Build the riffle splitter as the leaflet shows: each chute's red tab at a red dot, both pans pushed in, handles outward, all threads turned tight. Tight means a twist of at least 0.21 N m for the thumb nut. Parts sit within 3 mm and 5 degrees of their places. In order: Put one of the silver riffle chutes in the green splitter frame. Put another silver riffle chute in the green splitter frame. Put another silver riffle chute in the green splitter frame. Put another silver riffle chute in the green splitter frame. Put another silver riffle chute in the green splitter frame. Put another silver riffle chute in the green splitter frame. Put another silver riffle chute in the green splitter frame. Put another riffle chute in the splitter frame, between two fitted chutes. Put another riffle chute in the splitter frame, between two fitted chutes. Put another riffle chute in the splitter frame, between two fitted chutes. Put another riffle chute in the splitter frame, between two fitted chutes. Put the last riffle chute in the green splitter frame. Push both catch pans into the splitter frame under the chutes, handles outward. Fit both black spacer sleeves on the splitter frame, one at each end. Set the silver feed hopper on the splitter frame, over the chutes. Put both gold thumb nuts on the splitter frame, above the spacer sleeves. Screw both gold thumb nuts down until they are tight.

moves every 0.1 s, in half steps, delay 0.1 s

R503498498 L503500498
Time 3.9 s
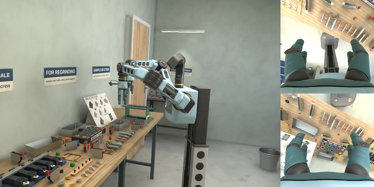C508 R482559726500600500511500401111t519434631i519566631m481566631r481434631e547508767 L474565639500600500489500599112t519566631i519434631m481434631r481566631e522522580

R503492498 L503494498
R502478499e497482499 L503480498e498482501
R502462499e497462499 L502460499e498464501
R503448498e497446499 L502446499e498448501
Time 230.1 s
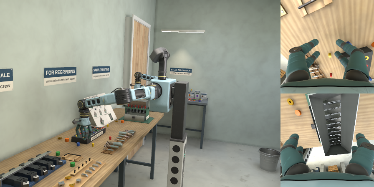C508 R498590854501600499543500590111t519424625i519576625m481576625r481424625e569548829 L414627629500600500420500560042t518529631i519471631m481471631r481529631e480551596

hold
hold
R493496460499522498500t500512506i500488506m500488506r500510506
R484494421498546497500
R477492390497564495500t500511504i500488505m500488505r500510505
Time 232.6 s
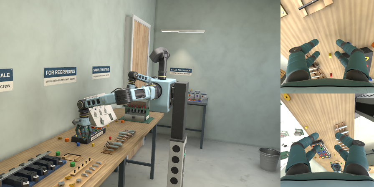C508 R480584769488598484580500440041t519471632i519528631m481528631r481471631e541548828 L414627629500600500420500560042t518529631i519471631m481471631r481529631e480551596

hold
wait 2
R504500502 L504498502
hold
R504500502
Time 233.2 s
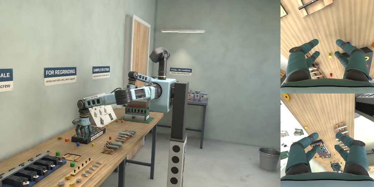C508 R480584769488598484580500440041t519471631i519529631m481529631r481471631e542548828 L414627629500600500420500560042t518529631i519471631m481471631r481529631e480551596

hold
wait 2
B506496500
B515488500
B526480500
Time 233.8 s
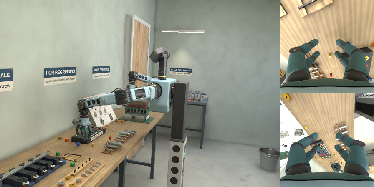C508 R480583769488598484580501440041t519471631i519529631m481529631r481471631e540548831 L413627630500600501420499560042t518529631i519471631m481471631r481529631e478551598

B535472501
B543467501
B547463501
B549462500
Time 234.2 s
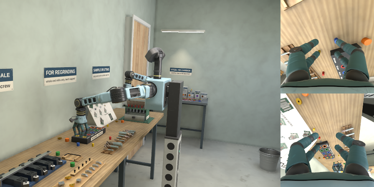C508 R470584784488598484580500441041t519471631i519529631m481529631r481471631e531548844 L403627644500600500420500560042t518529631i519471631m481471631r481529631e469551611

B549462500
B546465501
B539469501
B531475500
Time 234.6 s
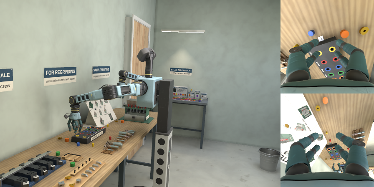C508 R452584808488598484581500441041t519471631i519529631m481529631r481471631e512548869 L386627668500600500420500559042t518529631i519471631m481471631r481529631e451551636

B522483500
B512492500
hold
hold
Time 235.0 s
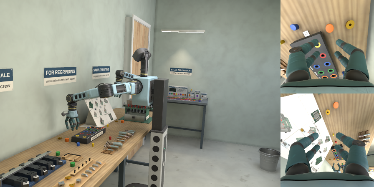C508 R446584817488598483581500441041t519471631i519529631m481529631r481471631e508548875 L380627677500600500420500559042t518529631i519471631m481471631r481529631e447551642

hold
hold
hold
R500522504 L500484504
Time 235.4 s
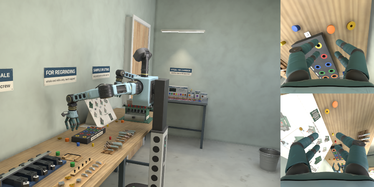C508 R447584815488598484581500441041t519471631i519529631m481529631r481471631e508548875 L381627675500600500420500559042t518529631i519471631m481471631r481529631e447551642

R503544501 L498472501
R506578499 L476482507
R505604501 L448506519
R504624502 L425534530
